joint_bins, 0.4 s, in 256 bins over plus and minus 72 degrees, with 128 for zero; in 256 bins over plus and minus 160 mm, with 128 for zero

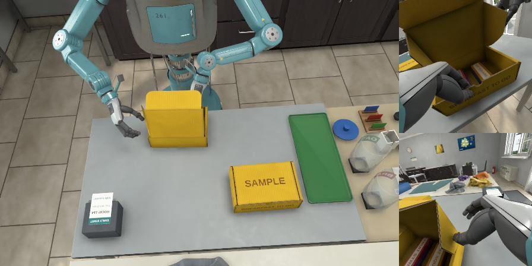R joints 46 45 -50 99 47 -35 75, 582 -143 925, 15 75 -64, 98 -20 0, 52, tips 15 15 125, 21 82 126, 4 82 125. L joints 53 36 -75 114 21 -62 85, 461 40 848, -1 -38 -92, -100 6 -1, 0, tips 16 -40 123, 21 -51 125, 6 -52 123. Torso joints 305. Base. Camera 1286 115 1950, -54 -2 -84, 4 100 -5

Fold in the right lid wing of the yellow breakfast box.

131 120 129 127 121 121 133 107 128 136 127 128 122 128 128 121 128 128 128 128 128 128 128 128 1 128 128 128 128 128 128 128 128 128 128 128 128 128
